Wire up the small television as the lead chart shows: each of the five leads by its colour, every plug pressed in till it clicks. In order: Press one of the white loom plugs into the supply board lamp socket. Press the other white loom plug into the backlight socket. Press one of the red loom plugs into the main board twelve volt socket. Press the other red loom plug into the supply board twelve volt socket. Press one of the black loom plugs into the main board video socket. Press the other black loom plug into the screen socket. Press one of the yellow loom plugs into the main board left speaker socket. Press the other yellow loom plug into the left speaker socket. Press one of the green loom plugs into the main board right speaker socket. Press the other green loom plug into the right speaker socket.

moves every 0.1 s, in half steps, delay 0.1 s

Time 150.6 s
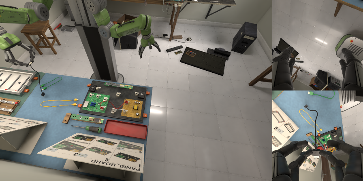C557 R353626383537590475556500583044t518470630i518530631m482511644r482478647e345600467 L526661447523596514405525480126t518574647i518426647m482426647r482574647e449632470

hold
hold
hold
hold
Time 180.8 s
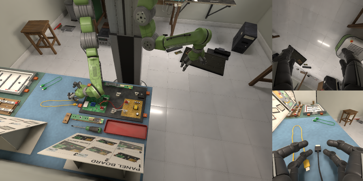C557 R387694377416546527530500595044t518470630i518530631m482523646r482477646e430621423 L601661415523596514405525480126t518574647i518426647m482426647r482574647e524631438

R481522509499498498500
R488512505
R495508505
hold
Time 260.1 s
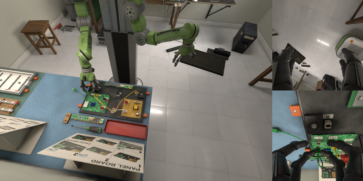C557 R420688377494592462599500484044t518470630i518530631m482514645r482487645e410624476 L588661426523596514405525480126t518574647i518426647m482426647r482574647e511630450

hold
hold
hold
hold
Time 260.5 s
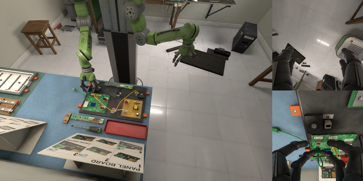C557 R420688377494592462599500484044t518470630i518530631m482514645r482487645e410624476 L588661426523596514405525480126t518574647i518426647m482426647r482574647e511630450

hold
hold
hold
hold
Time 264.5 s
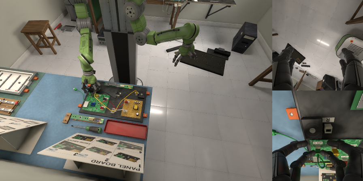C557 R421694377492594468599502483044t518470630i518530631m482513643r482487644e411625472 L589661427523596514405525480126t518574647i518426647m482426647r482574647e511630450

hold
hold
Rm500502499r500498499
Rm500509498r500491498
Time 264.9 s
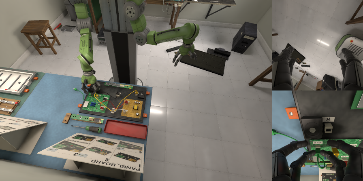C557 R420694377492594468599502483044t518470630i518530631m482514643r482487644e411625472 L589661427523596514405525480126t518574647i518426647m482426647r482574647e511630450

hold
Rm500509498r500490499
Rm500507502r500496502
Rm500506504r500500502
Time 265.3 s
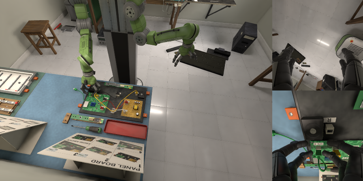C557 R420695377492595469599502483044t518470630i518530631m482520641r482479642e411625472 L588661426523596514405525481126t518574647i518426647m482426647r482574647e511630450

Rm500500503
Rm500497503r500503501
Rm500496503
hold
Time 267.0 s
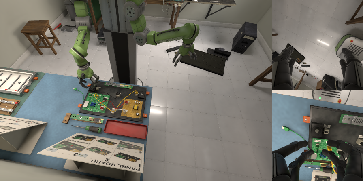C557 R421678383498599488600502502044t518470630i518530631m482520646r482481646e412620469 L588661426523596514405525480126t518574647i518426647m482426647r482574647e511630450

R487452509538466504500
R479462507538466506500
R468478503537466508500
R460492501536466512500
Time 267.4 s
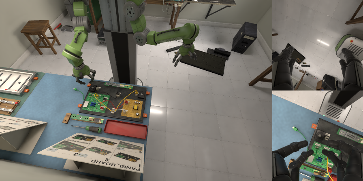C557 R418670386496599510597502524044t518470630i518530631m482520646r482481646e413614456 L588661426523596514405525481126t518574647i518426647m482426647r482574647e511630450

R454506500536466514500e506474435
R455518498535468516500e507474438 Le498498501
R461524497532468517500e508482442
R467528499529466521500e513488447 Le500504500
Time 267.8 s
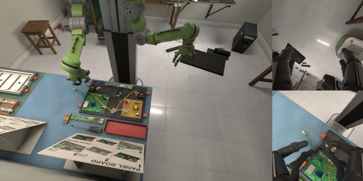C557 R408672386479591535587501550044t518470630i518530631m482520646r482481646e414609442 L588661426523596514405525481126t518574647i518426647m482426647r482574647e511630450

R474528497527466522500e517494453
R478530498526466524500e521502456
R482532499526466526500e523508461
R482532499524466525500 Le500496500
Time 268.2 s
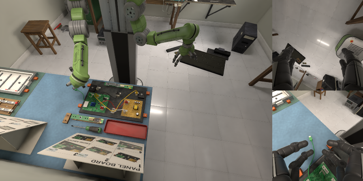C557 R402678385455577546572500570044t518470630i518530631m482520646r482481646e417607431 L588661426523596514405525480126t518574647i518426647m482426647r482574647e511631450

R482532499522466527500
R484530500517466528500
R487528501514472525500
R489524501509478519500
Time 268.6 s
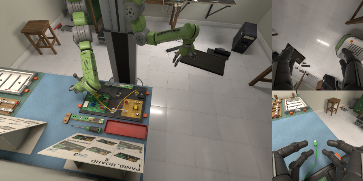C557 R397684385431558543553500585044t518470630i518530631m482520646r482481646e423611424 L588661426523596514405525481126t518574647i518426647m482426647r482574647e511630450

R491516502505484512500
R495510503502488507500
R498504501501494504500
R497502503
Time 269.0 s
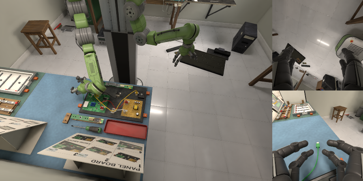C557 R396686384422550538544500590044t518470630i518530631m482520646r482481646e425614423 L588661426523596514405525481126t518574647i518426647m482426647r482574647e511630450

hold
hold
R495504505499500498500
R487510509498500493500
R475520516495500488500
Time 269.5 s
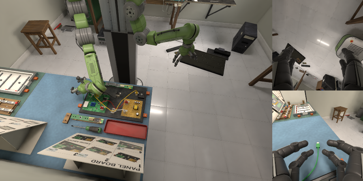C557 R396687384422549538544500590044t518470630i518530631m482520646r482481646e425615423 L588661426523596514405525481126t518574647i518426647m482426647r482574647e511630450

R464528519492498483500
R461532520490498483500
R464532519492498485500
R473528515494498490500
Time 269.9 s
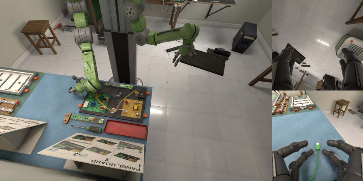C557 R389693388427559535543500590044t518470630i518530631m482520646r482481646e420619432 L588661426523596514405525480126t518574647i518426647m482426647r482574647e511630450

R481522509497500495500
R488514505499500498500
R495508503
R499504504
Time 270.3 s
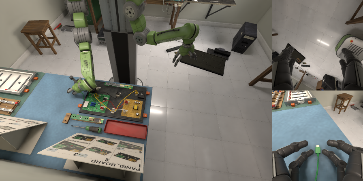C557 R385697390430564533543500590044t518470630i518530631m482520646r482481646e417621436 L588661426523596514405525480126t518574647i518426647m482426647r482574647e511630450

hold
hold
hold
Rm500490500r500509500
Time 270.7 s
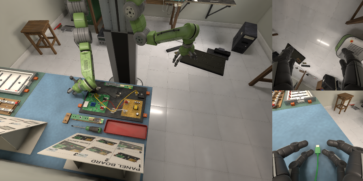C557 R385698390430564533543500590044t518470630i518530631m482520646r482481646e417621436 L588661426523596514405525481126t518574647i518426647m482426647r482574647e511630450

Rm500481493r500519493
Rm500481492r500519492
Rm500482491r500518491
Rm500482491r500518491
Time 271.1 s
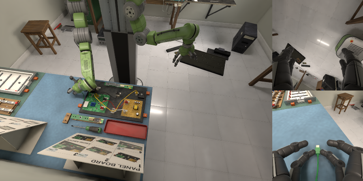C557 R385698390430564533543500590044t518470630i518530631m482513645r482487645e417621436 L588661426523596514405525481126t518574647i518426647m482426647r482574647e511630450

hold
hold
hold
hold
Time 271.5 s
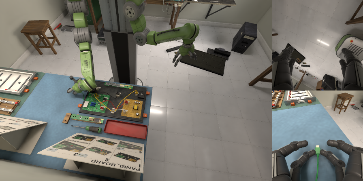C557 R385698390430564533543500590044t518470630i518530631m482513645r482487645e417621436 L588661426523596514405525480126t518574647i518426647m482426647r482574647e511630450

hold
R498496501499502498500
R497490503496506493500
R495484503493512488500
R495480505490518483500
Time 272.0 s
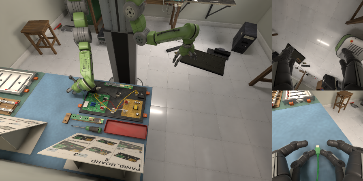C557 R385697390434567534545500589044t518470630i518530631m482513645r482487645e417621437 L588661426523596514405525481126t518574647i518426647m482426647r482574647e511630450

R497472503486524477500
R499468504483528472500
R504466499479532471500
R512466495477532471500
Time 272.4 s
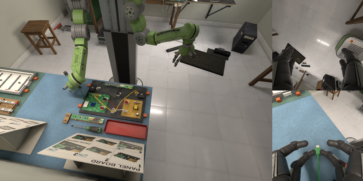C557 R385692390453581535561500580044t518470630i518530631m482513645r482487645e413619441 L588661426523596514405525480126t518574647i518426647m482426647r482574647e511630450

R519466491475532472500
R526468489474532474500
R531470486472534475500
R533470484471532477500
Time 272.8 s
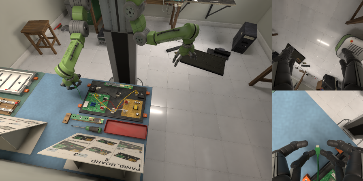C557 R390686388475593528576501565044t518470630i518530631m482513645r482487645e411616446 L588661426523596514405525481126t518574647i518426647m482426647r482574647e511630450

R533472484471532479500
R533474486472530482500
R528478489473526484500
R524482490479520488500
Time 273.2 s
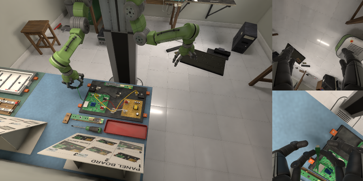C557 R398680383496600508590500544044t518470630i518530631m482513645r482487645e411614454 L588661426523596514405525480126t518574647i518426647m482426647r482574647e511630450

R516488494486514492500
R511492497491510495500
R504496499494504498500
hold
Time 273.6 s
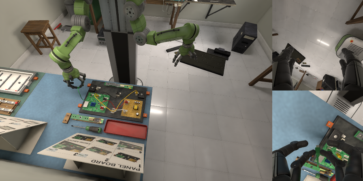C557 R402677382501600499594500535044t518470630i518530631m482513645r482487645e411614459 L588661426523596514405525480126t518574647i518426647m482426647r482574647e511630450

hold
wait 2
B492500500
B478500500
B467501501
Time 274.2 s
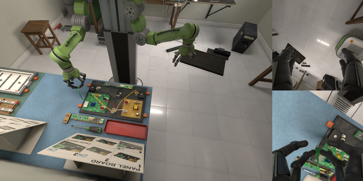C557 R402678382501600498594500535044t518470630i518530631m482513645r482487645e411614460 L588661427523596514405525481126t518574647i518426647m482426647r482574647e511630451

B466501501
B476500500
hold
hold
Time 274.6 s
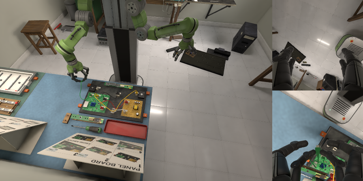C557 R405676397501600497594500535044t518470630i518530631m482513645r482487645e414614473 L591661442522597513405525480126t518574647i518426647m482426647r482574647e513630464

hold
hold
R501498504
hold
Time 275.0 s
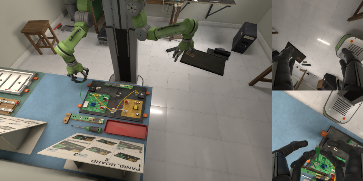C557 R404678393501600499594499535044t518470630i518530631m482513645r482487645e413614472 L590662438523596514405525481126t518574647i518426647m482426647r482574647e513630464

hold
hold
hold
hold
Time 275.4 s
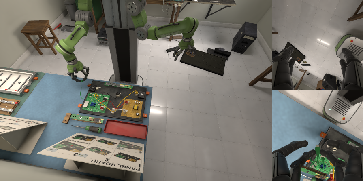C557 R404677396501600498594500535044t518470630i518530631m482513645r482487645e414614473 L591661441523597513405525480126t518574647i518426647m482426647r482574647e513630464

hold
hold
hold
hold
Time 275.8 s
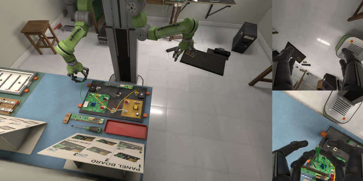C557 R404678394501600498594500535044t518470630i518530631m482513645r482487645e413614473 L591661439523596514405525480126t518574647i518426647m482426647r482574647e513630464

hold
hold
hold
hold
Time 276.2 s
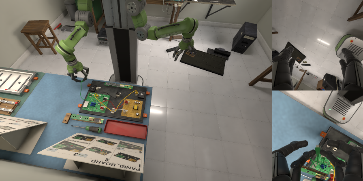C557 R404677395501600498594500535044t518470630i518530631m482513645r482487645e413614473 L591661440523596514405525480126t518574647i518426647m482426647r482574647e513630464

hold
R508500502496502499500
R516500502492506498500
R531500500487512496500
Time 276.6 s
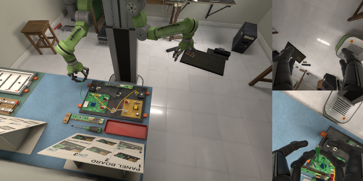C557 R405677395501600497594500534044t518470630i518530631m482513645r482487645e414614473 L591661440523596514405525480126t518574647i518426647m482426647r482574647e513630464

R546502498481518493500
R563504497475522493500
R573508498469526493500
R569514497465530492500
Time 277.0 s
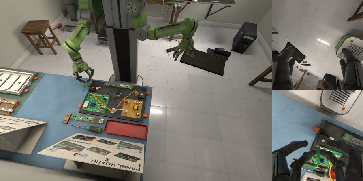C557 R414678394503599484597500523044t518470630i518530631m482513645r482487645e414615481 L591661440523596514405525480126t518574647i518426647m482426647r482574647e513630464

R559522498464530494500
R544530500464530496500
R531534500463528498500
R516536500467524499500
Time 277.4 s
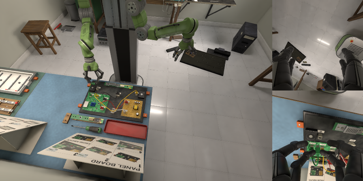C557 R426681392501593463600500504044t518470630i518530631m482513645r482487645e412617493 L591661440523596514405525480126t518574647i518426647m482426647r482574647e513630464

R508532502475520501500
R503524503481514501500
R502514501488508499500
R500508500
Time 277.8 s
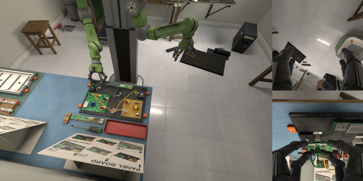C557 R430688392492582444599500486044t518470630i518530631m482513645r482487645e408620497 L591661440523596514405525480126t518574647i518426647m482426647r482574647e513630464

hold
hold
hold
R497502503499500502500
R499504504499502502500
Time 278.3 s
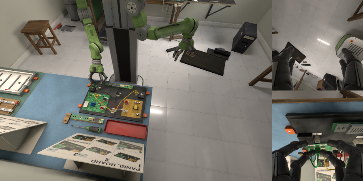C557 R430689392492581442599499485044t518470630i518530631m482513645r482487645e408620498 L591661440523596514405525480126t518574647i518426647m482426647r482574647e513630464

R498508506499502502500
R498510506501502502500
R499512504
R499512502
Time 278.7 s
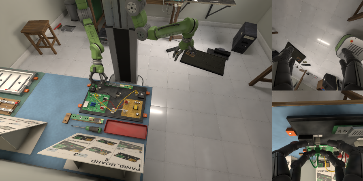C557 R429691393490581442599500484044t518470630i518530631m482513645r482487645e407620498 L591661440523596514405525480126t518574647i518426647m482426647r482574647e513630464

R499512502
R499510504
R499510504
R497510503
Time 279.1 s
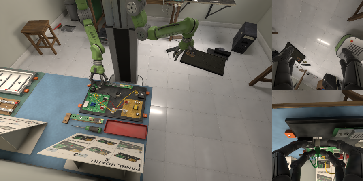C557 R430693393490581442599501483044t518470630i518530631m482513645r482487645e407621497 L591661440523596514405525480126t518574647i518426647m482426647r482574647e513630464

hold
hold
R496514499
R495518495
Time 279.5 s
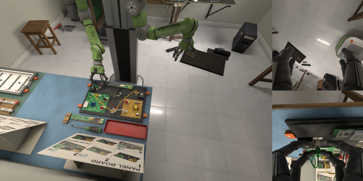C557 R430693393490581442599500483044t518470630i518530631m482513644r482487644e407621497 L591661440523596514405525480126t518574647i518426647m482426647r482574647e513630464

R496518499
R496516505
R496516507
R496516507
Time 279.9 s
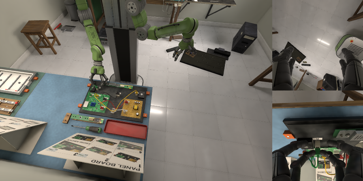C557 R430694392490580441599500483044t518470630i518530631m482513644r482487644e407621497 L591661440523596514405525480126t518574647i518426647m482426647r482574647e513630464

R495516503
hold
R496512499
hold
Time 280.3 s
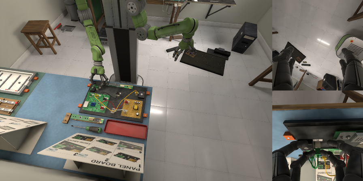C557 R430695393490581442599500483044t518470630i518530631m482513644r482487644e407621497 L591661440523596514405525480126t518574647i518426647m482426647r482574647e513630464

hold
Rm500510499r500490499
Rm500508498r500492498
Rm500508498r500492498
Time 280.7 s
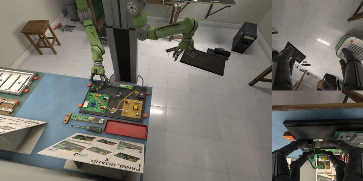C557 R429696393490581442599501483044t518470630i518530631m482516643r482485643e407621497 L591661440523596514405525480126t518574647i518426647m482426647r482574647e513630464

Rm500512500r500488500
Rm500510503r500490503
Rm500506503r500493503
Rr500498502
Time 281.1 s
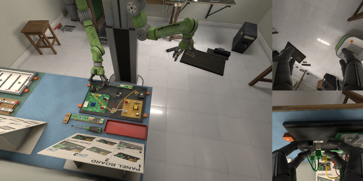C557 R429696393490581443599501483044t518470630i518530631m482528644r482472644e408622496 L591661440523596514405525480126t518574647i518426647m482426647r482574647e513630464

Rm500499501r500500503
hold
Rr500501503
hold
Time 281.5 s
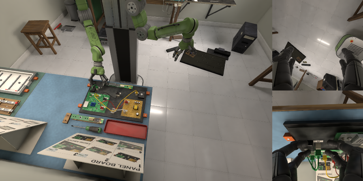C557 R429696393489581442599501483044t518470630i518530631m482528645r482472646e408622496 L591661440523596514405525480126t518574647i518426647m482426647r482574647e513630464

Rr500499502
Rr500498500
R499498502r500497499
R501492504r500496497
R501476511r500498497
R504460516m500500501r500501500
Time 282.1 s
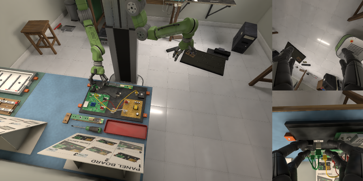C557 R429695393489581443599501483044t518470630i518530631m482528645r482471646e407621497 L591661440523596514405525480126t518574647i518426647m482426647r482574647e513630464

R505442520505500497500
R505428520511500497500r500502502
R503414519518500497500
R503406519522500496500e507492496
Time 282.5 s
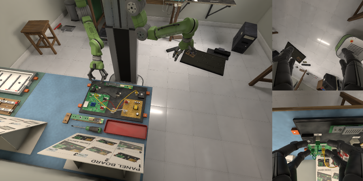C557 R430686397491583445599500483044t518470630i518530631m482528646r482471646e405617500 L591661440523596514405525480126t518574647i518426647m482426647r482574647e513630464

R503406518522500496500e510500486
R502414515521500498500e514500479
R499436512517500499500e513500477
R500460508511500499500e510500480
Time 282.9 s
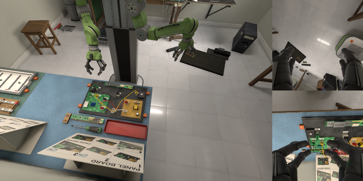C557 R431665401493591458599500484044t518470630i518530631m482528646r482472646e407616499 L591661440523596514405525480126t518574647i518426647m482426647r482574647e513631464

R501482504506500500500e506498487
R500492500e504498493
Re503500497
hold
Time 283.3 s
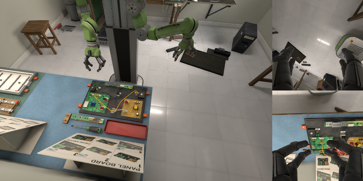C557 R431660403494593463599500484044t518470630i518530631m482528646r482472646e408616497 L591661440523596514405525480126t518574647i518426647m482426647r482574647e513631464

hold
hold
hold
hold
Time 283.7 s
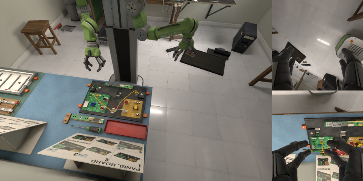C557 R431660402494593463599500484044t518470630i518530631m482528646r482472646e408616496 L591661440523596514405525480126t518574647i518426647m482426647r482574647e513631464

hold
hold
hold
hold
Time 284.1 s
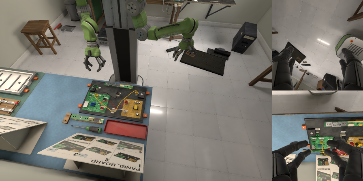C557 R431660402494593463599500484044t518470630i518530631m482528646r482472646e408616496 L591661440523596514405525480126t518574647i518426647m482426647r482574647e513631464

done
